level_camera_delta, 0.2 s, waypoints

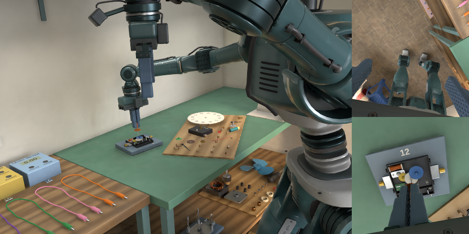R -185 479 1352, 4 100 -5, 77 0 63, 3. L -63 161 694, 0 100 0, -3 0 100, 110. Base. Camera 571, -2 32 95, 100 5 0

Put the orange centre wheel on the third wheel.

R501502501500500500502 L500500500 B500500500
